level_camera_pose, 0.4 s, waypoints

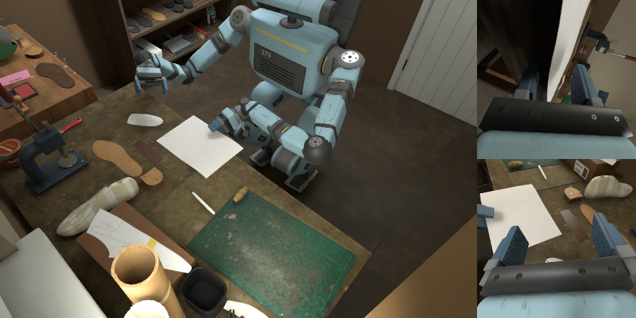R -344 820 1055, 32 23 -92, -88 -30 -37, 94. L -102 979 986, -78 34 -52, -28 -94 -19, 46. Camera 985, 0 76 65, 100 0 0
R414705514532523408412470463094 L474745496422534448472406481046

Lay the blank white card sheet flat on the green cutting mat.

L473745495419526447478403486046
